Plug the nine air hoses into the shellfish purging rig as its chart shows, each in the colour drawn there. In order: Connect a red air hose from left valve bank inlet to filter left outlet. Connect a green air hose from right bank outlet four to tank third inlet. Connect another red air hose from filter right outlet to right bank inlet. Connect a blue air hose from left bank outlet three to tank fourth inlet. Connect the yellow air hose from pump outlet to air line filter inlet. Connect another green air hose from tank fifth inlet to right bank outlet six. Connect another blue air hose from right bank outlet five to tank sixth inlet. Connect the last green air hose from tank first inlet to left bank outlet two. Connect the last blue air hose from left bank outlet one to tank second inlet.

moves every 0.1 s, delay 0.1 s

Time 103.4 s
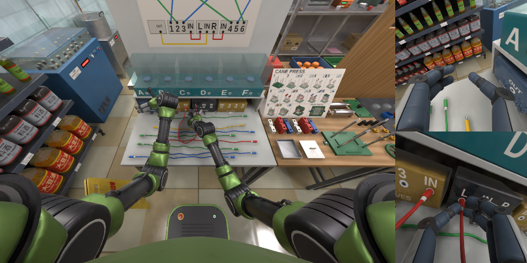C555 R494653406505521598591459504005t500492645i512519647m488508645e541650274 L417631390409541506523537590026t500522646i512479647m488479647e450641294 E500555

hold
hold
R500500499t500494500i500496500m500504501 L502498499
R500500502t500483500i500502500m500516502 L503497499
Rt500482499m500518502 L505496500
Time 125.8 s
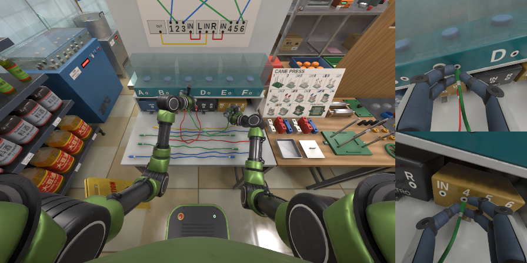C555 R549653407489537592594474522008t500490645i512520646m488511645e557649277 L484624407504545589595525483006t500505643i512481647m488484646e450644290 E500555

R498500505501500481500 L501501505500500519500
R496500504501500468500 L502502504501500532500
R497500505501500466500 L502502505500500533500
R499499505501500486500 L500501505500500514500
R502499505501500510500 L497499505500500490500
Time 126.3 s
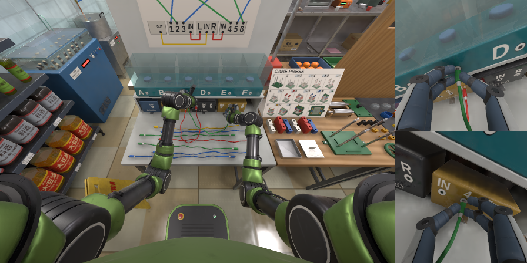C555 R549653409498538593585453522008t500490645i512520646m488511645e556649279 L485625409494544590587546483005t500505643i512481647m488485646e454641294 E500555

R504499504500500529500 L495499504500500471500
R505499504500500532500 L495498505500500468500
R502499504500500513500 L497499505500500487500
R499499505501500489500 L500501504501500510500
R497500505501500472500 L502502504501500528500
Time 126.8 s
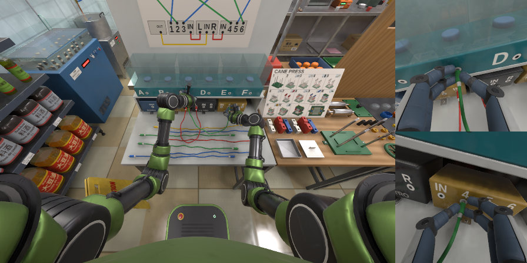C555 R550653410488536592594475522008t500490645i512520646m488510644e558649280 L484624410505545589595524482005t500505643i512481647m488485646e451643293 E500555

R497500504501501469500 L503502504501500531500
R499499504501501487500 L500501504500500513500
R501499503500501507500 L498499503500500493500
R502498502500500515500 L497499502500500485500
R502499500 L498499500
